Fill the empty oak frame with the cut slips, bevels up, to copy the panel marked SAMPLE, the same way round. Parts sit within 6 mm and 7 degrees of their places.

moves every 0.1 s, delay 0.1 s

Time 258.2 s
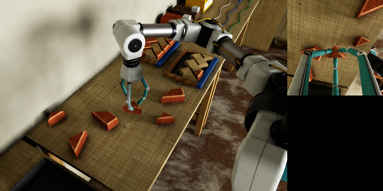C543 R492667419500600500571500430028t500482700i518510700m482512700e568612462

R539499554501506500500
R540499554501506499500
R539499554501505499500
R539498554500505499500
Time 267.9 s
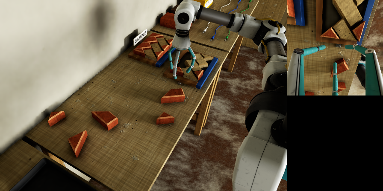C543 R541674472501600499564498423080t500454700i540523699m460523699e627616464

R492499444500486501500e496498501
R494500452500488501500
R495500460500490501500
R496502472500493501500
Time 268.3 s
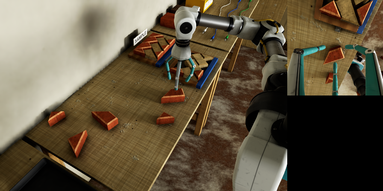C543 R538674454500600500576500435080t500454700i540523699m460523699e625615465

R497504482500495500500
R499503491
R500501495
hold
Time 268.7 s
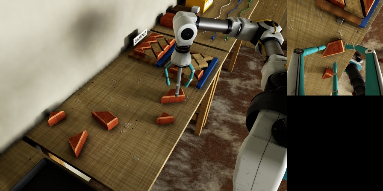C543 R537675448500600500579500439080t500454700i540523699m460523699e623616465

hold
Rt500490500i506504500m513492500
hold
hold
hold
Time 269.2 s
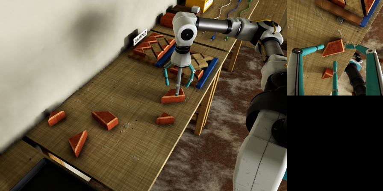C543 R537675448500600500579500439081t500445700i545527699m471517699e623616465

hold
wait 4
R500506498
R500512498
R501518498
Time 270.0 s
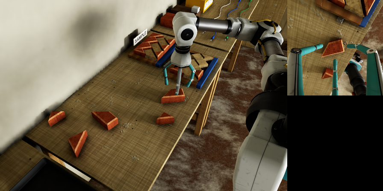C543 R537676448500600500579500439081t500445700i546527699m473516699e623616465

R500519499
R500516498
R500512498
R500507498
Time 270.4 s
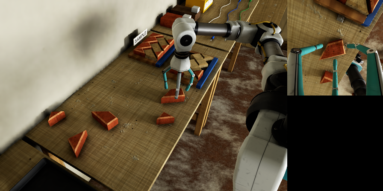C543 R537682448500600500579500439081t500445700i546527699m473516699e624618465

R500503499
hold
hold
hold
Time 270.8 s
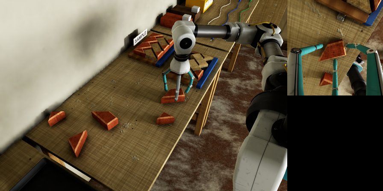C543 R537684448500600500579500439081t500445700i546527699m473516699e624618465

Rt500515500i489493500m511494500
hold
Rm510494500
Rt500506500i494497501m507496500
Rt500510499i491494500m511493498
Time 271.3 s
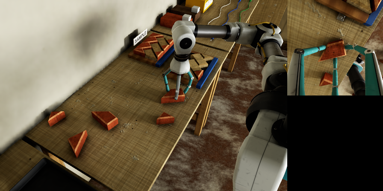C543 R537684448500600500579500439061t500456700i538522701m481511701e624618465

Rt500514499i487492500m514491497
Rt500517497i484490498m516490495
Rt500520497i482489497m517489494
Rt500521497m517488494
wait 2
R501487498
R501474500
R502458508
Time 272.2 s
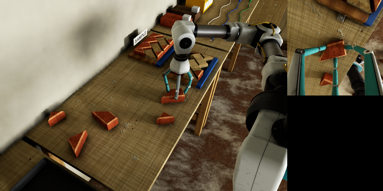C543 R537683448500600500579499439060t500458700i538523701m481512701e624618465

R505451519500499501500
R509457536500498500500
R513471550500496500500
R515485561500496500500
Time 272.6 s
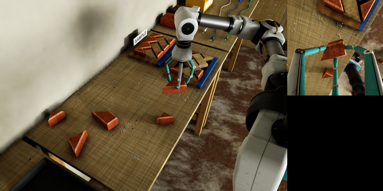C543 R539669456500600500580500440060t500458700i538523701m481513701e626614464

R516494565500495500500
R516497566501496500500
R516497565501496500500
R516497563502496500500e501497500
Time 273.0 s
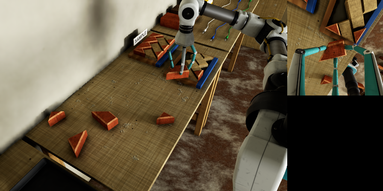C543 R544667479500600499583499445060t500458700i538523701m481513701e630614463

R515498560501496500500e500497500
R513499553502496501500
R511500544501497501500
R507504528
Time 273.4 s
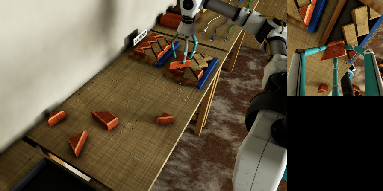C543 R549667499500600499586500448060t500458700i538523701m481513701e629613463

R504507514501499500500
R501507503
hold
hold
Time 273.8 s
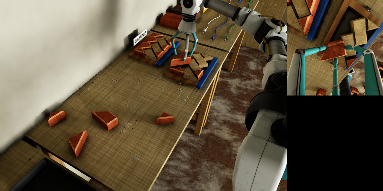C543 R550670505499600499586500450060t500458700i538523701m481513701e629614464

R500497498501500500500
hold
hold
hold
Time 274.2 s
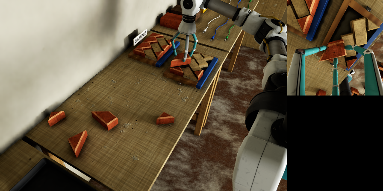C543 R550670505500600500586500450060t500458700i538523701m481513701e629614464

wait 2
R499497499499500499500
R498498500
R498500500499500499500
R499502500
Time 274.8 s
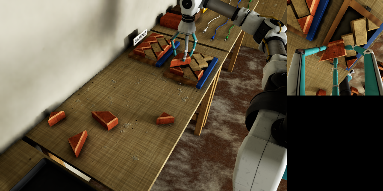C543 R550670505501600499586499450060t500458700i538523701m481513701e627614464

R501503499
R500504499
R500504498
R500504498
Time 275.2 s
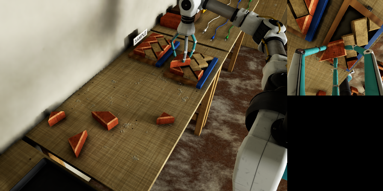C543 R550673505501600498586498450060t500458700i538523701m481513701e627614464

R500504498
R501504498
R501504498
R501504498
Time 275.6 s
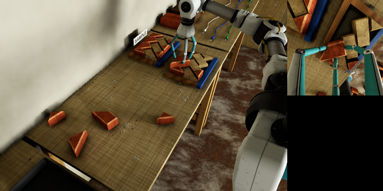C543 R550675505501600499586499450060t500458700i538524701m481513701e628615464

R500504498
R500504499
R500504499
R500506499
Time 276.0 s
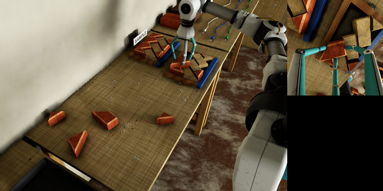C543 R550677505501600499586499450060t500458700i537524701m481512701e628616464

R500505499
R501504498
R501503498
R501504498
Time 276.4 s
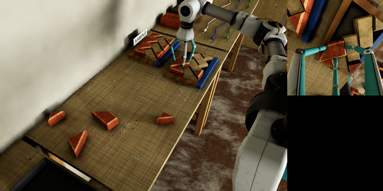C543 R550679505501600499586499450060t500458700i538524701m481513701e628616464

R500505498
R500507499
R500503499
hold
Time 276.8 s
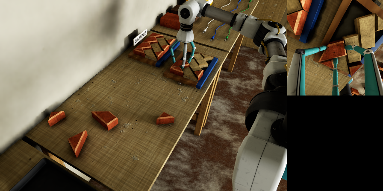C543 R550682505501600498586499450060t500458700i538524700m481513701e628617464

Rt500503499i495494498m506493496
Rt500504499i493491498m508491496
Rt500506498i493489497m509489495
Rt500494499i500496498m502495497
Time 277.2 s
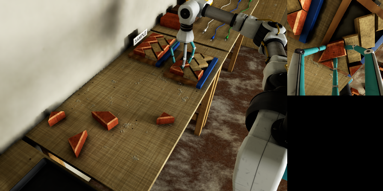C543 R550682505501600498586498450061t500456700i538522700m481511700e628617464

Rt500487499i503499499m499499498
Rt500481499i506503500m495502499
Rt500490501i508507502m493505501
R500499499t500502501i505507502m493508502
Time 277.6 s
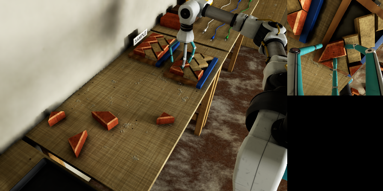C543 R550682505501600499586499450080t500438699i544524699m476513699e628617464

Rt500509501i500502501m497504502
Rt500507500i497498499m501500500
Ri495497499m504496500
Ri495497499m507494499
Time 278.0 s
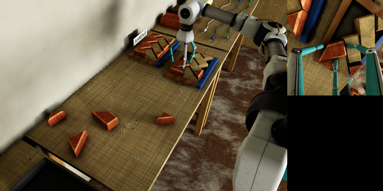C543 R550682505501600499586499450078t500447699i543526700m473517700e628617464

Rt500501500i499499500m509492498
Ri501501500m510491497
R500499498
Ri504502501m503497499
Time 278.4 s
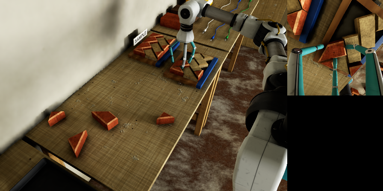C543 R550682505501600499586499450070t500448700i542525699m479511699e628617464

Ri505503501m499500500
R500497499i506504502m496503501
R499487498i507505501m493506501
R496477495500499500500m494506501
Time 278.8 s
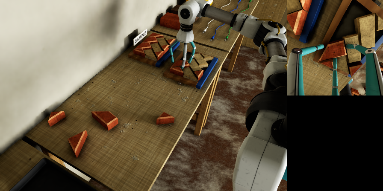C543 R550681505501600499586499450077t500448700i547528701m476514700e628617464

R484474482500494500500i500500499m498502500
R470478467500489500500i497498499m501498500
R459487455500486500500i496497499m502497499
R454493450500485500500e473499506
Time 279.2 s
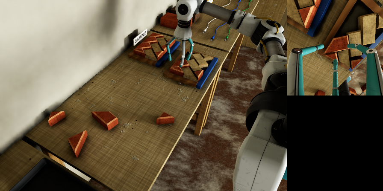C543 R542674497501600499591499458078t500448700i546527700m474515700e623616465

R453497449500484500500
R453498450500484501500
R453499450499484501500
R454499450499484501500
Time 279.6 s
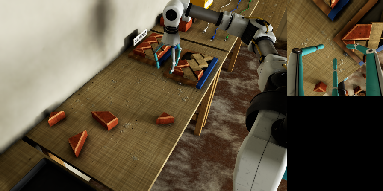C543 R526674480501600499597499476076t500448700i545526700m475514699e612616467

R454499449500484500500
R454498449500484500500
R453498449500484500500e454500499
R453498450500484501500e452499497
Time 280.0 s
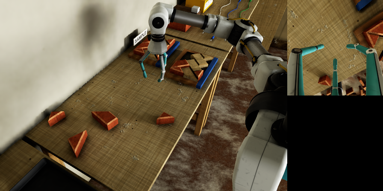C543 R510674463501600499600499495076t500448700i545526700m475514699e597616467

R453499449500484501500e451499495
R454499449500484501500
R454499449500484501500
R454498450500484500500
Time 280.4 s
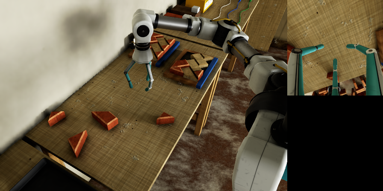C543 R494674446501600500599499514076t500448700i545526700m475514699e579616465

R454498450500484500500
R453499450500484500500
R453499450500485501500
R453499450500485501500
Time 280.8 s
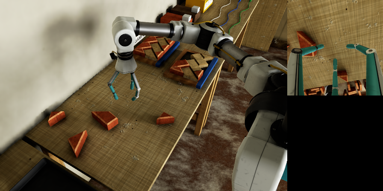C543 R480674432501600499595499530076t500448700i545526700m475514699e565616460

R454498450500484501500
R454499449500484501500
R454499449500484501500
R454499449500484501500
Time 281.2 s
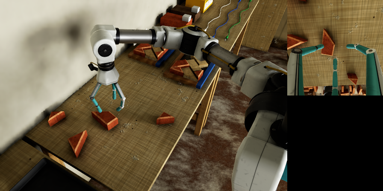C543 R462674413501600499587499549076t500448700i545526700m475514699e542615447

R454499450500484501500
R454499450500484501500
R455499451501485501500
R457499453501485501500
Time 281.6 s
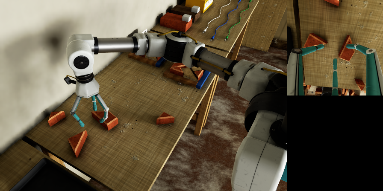C543 R446674396501600499576499565076t500448700i545526700m475514699e526613432

R462499459501487501500
R469500465500489501500
R478502475500492501500
R487504484
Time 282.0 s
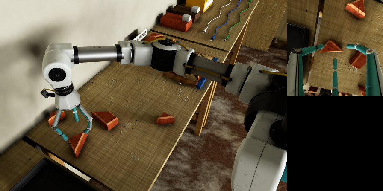C543 R435674384501600500566499575076t500448700i545526700m475514699e516612417

R494504492
R498502496500499501500
hold
hold
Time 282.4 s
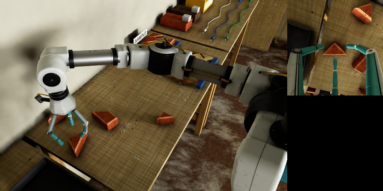C543 R433675382500600500565500576076t500448700i545526700m475514699e515612415

hold
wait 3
R500501498t500503500i498498500m494504500
R499502498t500508500i493496500
R499503498t500512500i490494500
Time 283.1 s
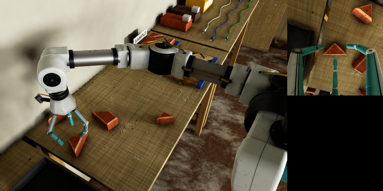C543 R433676382500600500565500576075t500452700i543525700m471517699e515612415

Rt500512500i490494500m498501500
Rt500503499i495497499m504497499
R501501499t500513497i483490496m518489495
R501504499t500501500i499499500m501500500
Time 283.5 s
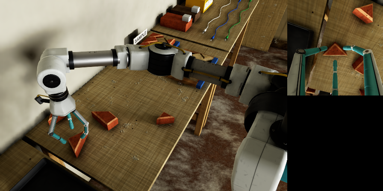C543 R432676382500600500565500576055t500463698i531518698m475514698e515613415

R501509499t500512499i487493498m508496498
R500514499t500496502i506504502m488507503
R500517498t500497501
R500516498500500501500
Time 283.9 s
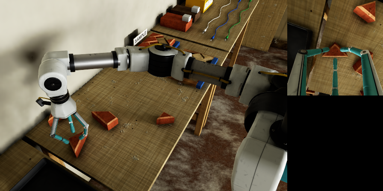C543 R432681382500600500565500576054t500466699i528517699m472516699e515615415

R501512498
R501507499
R500503499
R500501499
